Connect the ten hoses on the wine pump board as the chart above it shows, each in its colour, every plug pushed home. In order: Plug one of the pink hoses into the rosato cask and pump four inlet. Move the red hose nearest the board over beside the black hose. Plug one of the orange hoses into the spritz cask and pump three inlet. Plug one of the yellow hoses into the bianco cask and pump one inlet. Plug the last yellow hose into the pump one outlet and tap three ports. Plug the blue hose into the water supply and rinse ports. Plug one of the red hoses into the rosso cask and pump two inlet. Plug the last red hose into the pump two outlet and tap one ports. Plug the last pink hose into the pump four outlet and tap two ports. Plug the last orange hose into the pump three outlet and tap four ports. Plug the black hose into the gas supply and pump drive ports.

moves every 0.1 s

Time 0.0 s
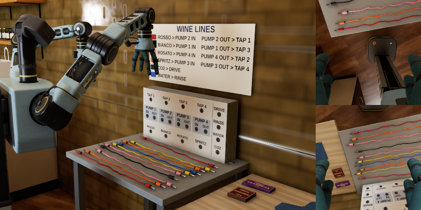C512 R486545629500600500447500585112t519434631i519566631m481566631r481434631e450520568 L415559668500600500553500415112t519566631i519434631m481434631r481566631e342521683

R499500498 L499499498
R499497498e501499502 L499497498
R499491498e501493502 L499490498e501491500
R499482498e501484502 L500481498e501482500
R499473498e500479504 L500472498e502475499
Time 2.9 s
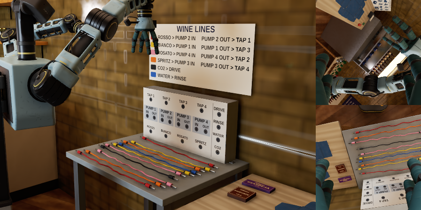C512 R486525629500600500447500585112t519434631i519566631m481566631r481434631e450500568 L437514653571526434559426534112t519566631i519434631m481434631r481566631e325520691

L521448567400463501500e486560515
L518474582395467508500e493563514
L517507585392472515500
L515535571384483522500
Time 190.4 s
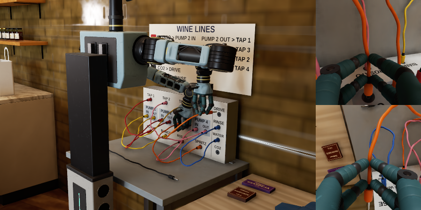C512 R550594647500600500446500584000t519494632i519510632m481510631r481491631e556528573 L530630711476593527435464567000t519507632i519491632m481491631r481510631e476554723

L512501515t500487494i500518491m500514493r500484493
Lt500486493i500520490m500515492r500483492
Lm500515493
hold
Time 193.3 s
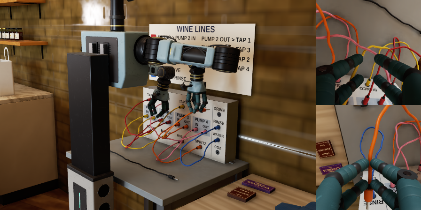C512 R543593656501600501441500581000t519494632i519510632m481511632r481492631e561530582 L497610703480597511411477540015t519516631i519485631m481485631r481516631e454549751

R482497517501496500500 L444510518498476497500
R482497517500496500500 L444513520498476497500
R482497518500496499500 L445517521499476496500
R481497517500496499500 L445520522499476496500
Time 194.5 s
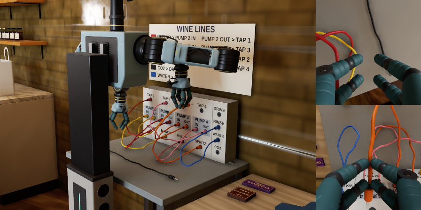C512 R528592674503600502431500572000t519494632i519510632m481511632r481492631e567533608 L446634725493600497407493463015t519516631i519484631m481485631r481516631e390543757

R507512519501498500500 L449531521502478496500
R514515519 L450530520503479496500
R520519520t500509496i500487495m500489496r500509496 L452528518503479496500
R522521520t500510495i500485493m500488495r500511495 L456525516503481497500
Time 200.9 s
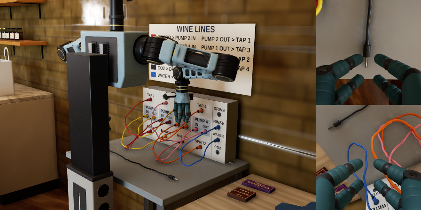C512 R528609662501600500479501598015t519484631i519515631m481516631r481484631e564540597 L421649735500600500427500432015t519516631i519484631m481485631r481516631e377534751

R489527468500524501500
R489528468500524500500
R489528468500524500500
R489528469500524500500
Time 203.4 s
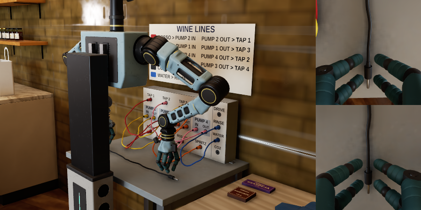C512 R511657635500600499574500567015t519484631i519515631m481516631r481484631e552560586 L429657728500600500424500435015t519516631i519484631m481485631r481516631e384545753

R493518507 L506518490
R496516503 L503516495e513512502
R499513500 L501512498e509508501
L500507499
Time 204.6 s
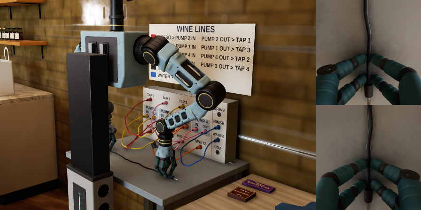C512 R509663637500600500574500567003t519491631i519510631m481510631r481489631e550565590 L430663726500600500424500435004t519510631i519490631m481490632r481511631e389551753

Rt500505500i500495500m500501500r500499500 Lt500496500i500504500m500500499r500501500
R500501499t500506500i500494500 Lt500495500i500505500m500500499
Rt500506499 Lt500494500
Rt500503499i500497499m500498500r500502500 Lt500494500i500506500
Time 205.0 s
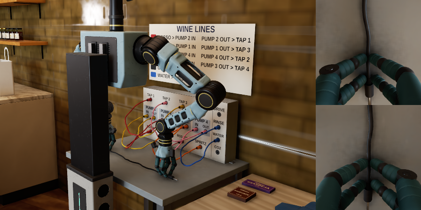C512 R509663637500600500574500567002t519492633i519510633m481511631r481488631e550564589 L430663726500600500424500435002t519508632i519490632m481489631r481513631e388550753

Rt500507496i500490495m500491497r500509497 Lt500495497i500507497m500505498r500494498
Rt500511494i500484492m500485494r500515494 Lt500491495i500514493m500512495r500487495
Rt500514493i500480490m500482491r500518492 Lt500487493i500520490m500518493r500481493
Lr500482492
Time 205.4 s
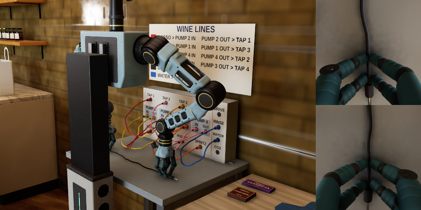C512 R509663637500600500574500567001t519492632i519509632m481509631r481490631e550565589 L430663726500600500424500435001t519508632i519491632m481492631r481510631e388550753

Lm500516493
Lm500516492
L500501500
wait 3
R500495500 L500494500
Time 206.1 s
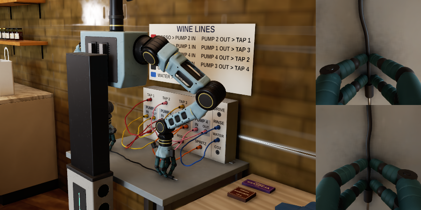C512 R509663637500600500574500567001t519492632i519509632m481509631r481490631e550565589 L430663725500600500424500435000t519508632i519491632m481492631r481510631e388550753

R500487500 L501487500
R501476501500499500500t500513494i500483492m500485493r500514493e507489497 L503477498500501500500t500488494i500517492m500514493r500485493
R502467503499498500500t500509496i500488495m500490496r500509496 L507469495500502500500t500491496i500512495m500509496r500490496
R504459507498494501500i500489495m500491496 L515462491499506501500t500491497i500511496m500508497
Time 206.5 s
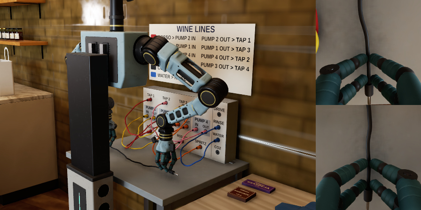C512 R509655637500600499573500568001t519492632i519509632m481509631r481490631e552562588 L432655725500600500423500436001t519508632i519491632m481492631r481510631e386547754

R507452511496491501500t500510496i500487495m500489496r500510496 L526457487499509502500t500490496i500513495m500510496r500489496
R510447515495488502500t500511496i500485494m500487495r500512495 L534455484499512503500i500515494m500512495r500487495
R512444517493486502500t500512495i500484493m500486494r500514494 L539453482499514503500t500488495i500517493m500513494r500485494
R513443519493485502500t500513494i500482492m500484493r500515493e516480515 L540453481499515503500t500487494i500518492m500515493r500484493
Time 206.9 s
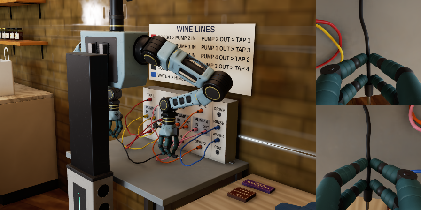C512 R513638642499600494564506577001t519492632i519510632m481509632r481490631e556556589 L442641720497600499415497447000t519508632i519491632m481492631r481510631e388546755

R513443518493485502500t500514493i500480490m500483491r500517492 L540452480499515503500t500486493i500519490m500517492r500482492
R513443518493485501500 L540452480499515503500e539508512
R512443518493484501500 L540452479499515503500
R512443517492484500500 L541452480499515503500
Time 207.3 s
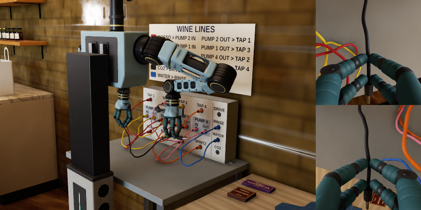C512 R517619648499599486549512586001t519492632i519509632m481509631r481490631e561549594 L456625714493600499408493462000t519507632i519492632m481492631r481510632e399548759

R513442518492484500500 L541452480499515503500
R513442518492484500500 L541452480499515503500
R513443518493485500500 L540452480500515503500
R511448516493486500500 L536456482500514503500
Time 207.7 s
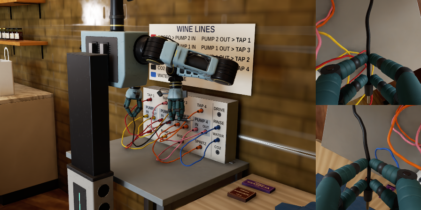C512 R522600654503598478534519592000t519492632i519509632m481509631r481490631e564544603 L469609708490599499403490478000t519507632i519492632m481492631r481510632e417550761

R509455513494488500500e508477525 L531462484500512502500
R505469508496492500500e505481519 L520475489500508501500
Re503487511 L510486494
R499494501499498500500 L502495497t500491496i500514493m500512494r500488494
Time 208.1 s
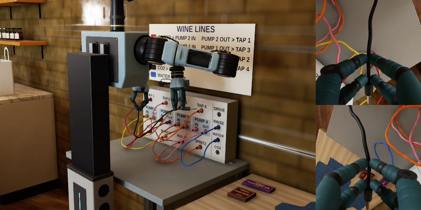C512 R524591657505597475526523594000t519493632i519509632m481509631r481490631e566537609 L476601705488599501402488487000t519507631i519492632m481492631r481510632e430550761

Rt500511495i500486494m500488494r500512495 Lt500493498i500510496m500508497r500492497
R499499500t500508497i500490496m500492497r500508497
Lr500491496
Li500511495
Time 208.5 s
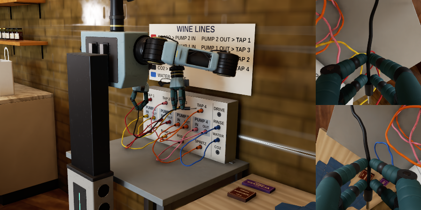C512 R524591657505597474525524594001t519492632i519509632m481510632r481490631e566537610 L476601705488599501402489487000t519506632i519491632m481491631r481510632e431550761

hold
Li500512495
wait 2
R499504499e500504500 L499504500e501500501
R499511499e500511500 L499511500e501508501
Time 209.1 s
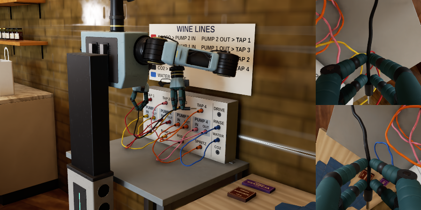C512 R524591657505597474525524594001t519492632i519509632m481510632r481490631e566537610 L476602705488599501402489487000t519506632i519491632m481491631r481510632e431550761

R499521499e500521500 L499520500e501518501
R499529500e500528501 L499528499e500527500
R499535500e499532500 L500535499e500531499
R499533500e499530500 L500533499e500530499
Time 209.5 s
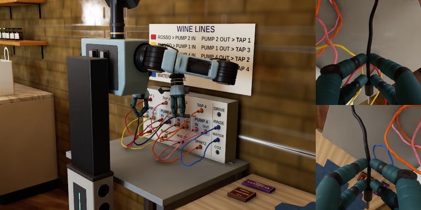C512 R524599657505597474525524594001t519492632i519509632m481510632r481490631e566545610 L476610705488599500402489487000t519506632i519491632m481491631r481510632e431557761

R499529499e500528500 L499529499e500528500
R499527499e500527500 L499527499500500500500e500527500
R499526499e500527500 L499527499e500527500
R499526499e500527500 L499526500e500527500
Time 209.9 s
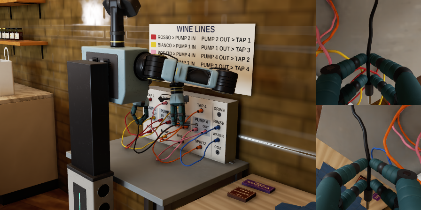C512 R524610657505597474525524594001t519492632i519509632m481510632r481490631e566555609 L476621705488599500402488487000t519506632i519491632m481491631r481510632e431566761

R499523499e500526501 L499523500e500526501
R499516499e501521501 L499516500e501521501
hold
hold
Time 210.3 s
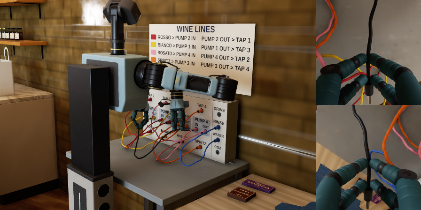C512 R524615657505597474525524594001t519492632i519509632m481510632r481490631e566562609 L476626705488599500402488487000t519506632i519491632m481491631r481510632e431574761

hold
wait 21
Rm500491496
hold
hold
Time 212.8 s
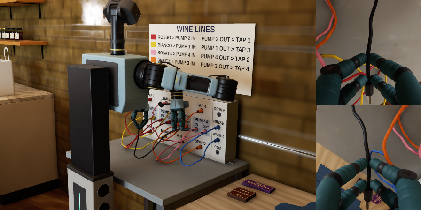C512 R524615657505597474525524594001t519492632i519509632m481510632r481490631e566562609 L476626705488599500402488487000t519506632i519491632m481491631r481510632e431574761

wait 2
R509500499504497501500 L504492490500503498500
R520500498508493502500 L510485480501506495500
R532501496512488503500 L517476468502510492500
R538501494515485504500 L521471461502512490500e549484488
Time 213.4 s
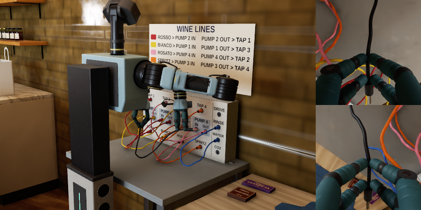C512 R529616657504598481519518597001t519492632i519509632m481510632r481490631e566560602 L479622700492600502401493492000t519506632i519491632m481491631r481510632e437574759

R541502493516484505500 L522469459502513490500e553479484
R542502493516483506500t500509496i500488495m500489496r500509496 L522469460502513490500t499492497m500510496r500490496e552471484
R539503494517483506500t500510495i500486494m500488495r500511495 L523471463501513490500t499491496i500514494m500511495r500488495e546471483
R536505494517483505500t500511495i500485493m500486494r500513494 L524474467500513490500t500490495i500516493m500513494r500487494e540473480
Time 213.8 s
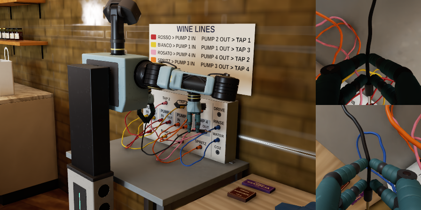C512 R541617656500600497502503600001t519492632i519509632m481510632r481490631e561556582 L486613689503600505400503505000t519506632i519491632m481491631r481510632e455566754

R532507493518484504500t500512494i500483492m500485493r500514493 L525477470499513491500t500489494i500518491m500515493r500485493e532481481
R529508492518485504500t500513493i500482491m500483492r500516492 L526479473499513492500t500488494i500519491m500516492r500483492
R525510492519485504500t500514493i500481490 L526481476498513493500t499492496i500514494m500511495r500488495
R523511491519486504500i500481491m500483491 L527483478498513493500t499493497i500511495m500508496r500491496
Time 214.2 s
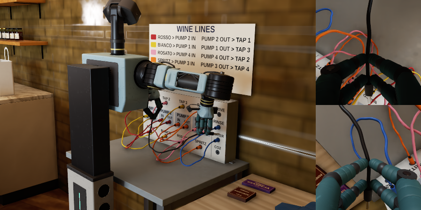C512 R553620654491598519482480596000t519492632i519509632m481509631r481491631e553552568 L496605678514599503403513522000t519506632i519491632m481492631r481510631e465560748

R520513491520486504500 L528486480498513494500
R518514490520487504500 L529487482498513494500i500513494m500510495r500489495
R517515490520488504500r500516492 L530489485498513494500t500491496i500515494m500512495r500487495
R515516489520488504500 L531490486497513495500t500490495i500516492m500514494r500486494
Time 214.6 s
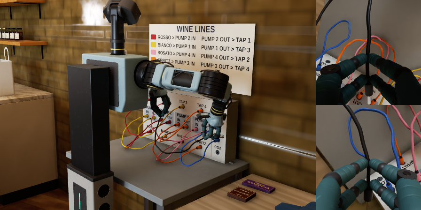C512 R559624651482592536471460587000t519492632i519509632m481509631r481491631e547550561 L505601672519598499408518534000t519506632i519491632m481491631r481510631e470558743

R514517490521489505500 L531491487497513495500t500489495i500518491m500515493r500484493
R514518490521489506500t500511495i500486494m500487494r500512495 L531491488497513495500t499488494i500519490m500517492r500483492
R514518490521489507500t500508497i500490496m500492497r500507497 L531491488497514495500i500520490m500518492
R514518490520489507500 L532492488497514495500r500482491
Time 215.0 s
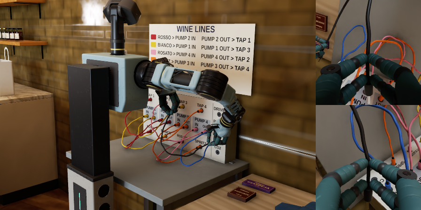C512 R564630648469578555464437569000t519492632i519509632m481509631r481491631e546550561 L517598667524597492416525548000t519506632i519492632m481492631r481510631e473557740

R514518491520490508500 L532492488497514496500
R513518492520490509500i500490496r500508497 L533492488496513496500
R513519494519490510500 L534492489496513496500t500490496i500516493m500513494r500486494
R512520497519490511500 L535494490496513496500t500493497i500512495m500509496r500490496
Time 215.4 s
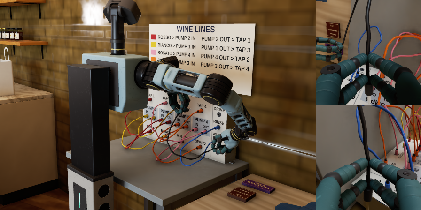C512 R569636645454560565465420549000t519492632i519509632m481510631r481490631e551556567 L529595663526595485425529560000t519506632i519492632m481492631r481510632e476557736

R508523503518490511500i500489495m500491496r500509496e518540537 L539497492496513496500
R502526511517492512500i500490496r500508497e512551539 L543500496496513496500
R490529523514495510500i500489495r500509496e502552533 L544507503497510496500t499492496i500513494m500510495r500489495
R479529533509498507500t500510495i500487494m500489495r500510495e497546526 L541514510i500512495m500510496r500490496
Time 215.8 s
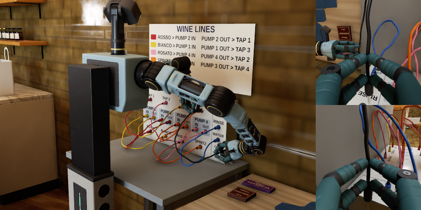C512 R571644648440539570472408528001t519492632i519509632m481509631r481490631e556570579 L543595661526594477436534569000t519506632i519491632m481491631r481510632e479557730

R472526539505500503500t500511495i500486494m500487495r500512495e492538517 L535519514
R471522539502501501500t500512495i500484493m500486494r500514494e491531512 L529520515
R475517533t500513494i500483492m500484493r500515493e490524508 L522518513t500493497
R480512526t500514493i500481491m500483492r500517492e492518506 L516514510
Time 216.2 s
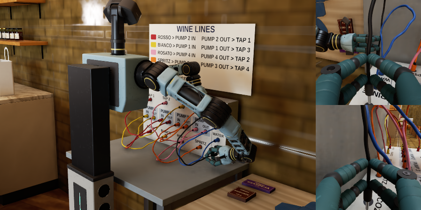C512 R562652661439534571476406524000t519492632i519509632m481509631r481490631e553581584 L554601665526593476438535570000t519506632i519491632m481491632r481510632e481559727

R487506515 L509509506
R493503507
R496500502t500511495i500486494m500488495r500512495 L500501501
Rt500508497i500490496m500492497r500508497 Li500511495m500509496r500491496
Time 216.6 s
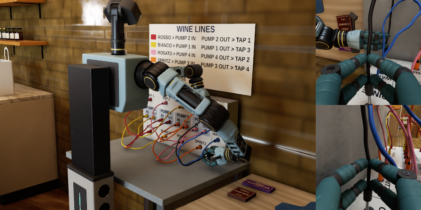C512 R559654664439534572476406524000t519492632i519509632m481509631r481490631e552584584 L557604667527593476438536570000t519506632i519491632m481491632r481510632e481560726

hold
hold
hold
hold
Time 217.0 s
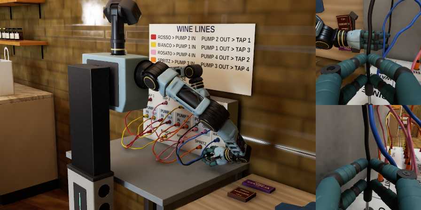C512 R559654664439534572475406524000t519492632i519509632m481509631r481490631e552584584 L557604667527593476438536569000t519506632i519491632m481491632r481510632e481560726

R498499501 L497499501
L496499501
hold
hold
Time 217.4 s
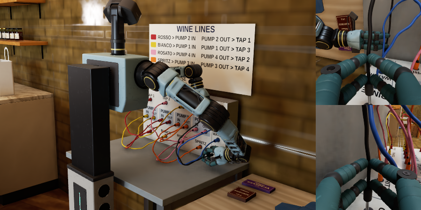C512 R559654665439534572475406524000t519492632i519509632m481509631r481490631e552584584 L557604667527593476438536569000t519506632i519491632m481491632r481510632e481560726

hold
hold
hold
hold
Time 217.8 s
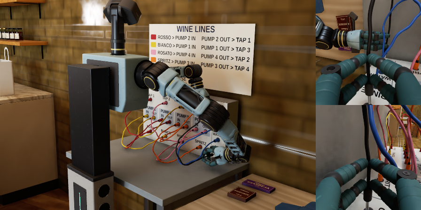C512 R559654665439534572475406524000t519492632i519509632m481509631r481490631e552584584 L556604667527593476438536569000t519506632i519491632m481491632r481510632e481560726

hold
hold
R502498501500498500500 L501497502500502500500
R505497502501495500500 L503495504499503500500
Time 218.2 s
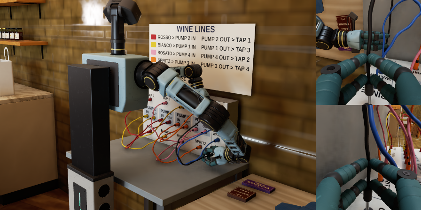C512 R559654665439534571475406524000t519492632i519509632m481509631r481490631e552584584 L557604667527593476438536570000t519506632i519491632m481491632r481510632e481560726

R506497503e500508513 L504496505
R505498504e499508510 L504498505
R503499506500499499500e498508508 L504500505500500500500
R503500507e498508509 L505501505
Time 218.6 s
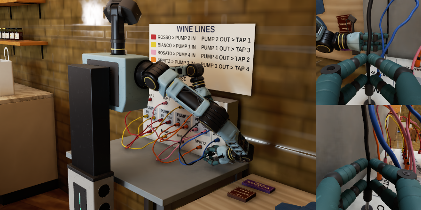C512 R561653666436534569474406522000t519492632i519509632m481509631r481490631e552586588 L559603669526593475439536571000t519506632i519491632m481491632r481510632e481560726

R504500507e498508510 L505500505
R505500506e499507510 L505500506
L503499505
hold
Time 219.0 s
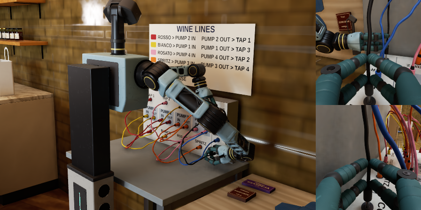C512 R563653668436534569474406522000t519492632i519509632m481509631r481490631e551588590 L561603670526593475439536571000t519506632i519491632m481491632r481510632e481559725

hold
hold
R499499500
hold
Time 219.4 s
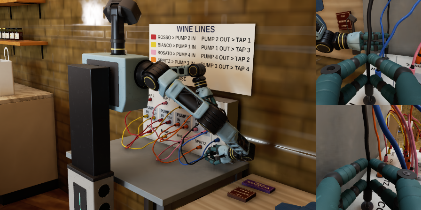C512 R563653668436534569474406522000t519492632i519509632m481509631r481490631e551588590 L561603671526593475439536571000t519506632i519491632m481491632r481510632e481559725

hold
R502499505 L504500504
R506499510 L508501508
R510500514 L513502511
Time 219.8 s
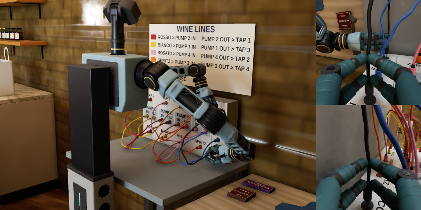C512 R564653669436534569474406522000t519492632i519509632m481509631r481490631e552589592 L562603671526593475439536571000t519506632i519491632m481491632r481510632e482559724

R513500517t500510496i500488495m500490496r500510496 L515503514i500512495m500510496r500490496
R514501517t500510495i500487494m500489495r500511495 L516503516
R514500516t500509496i500489495m500491496r500510496 L516502516
R514500515i500488495m500490496 L516503516
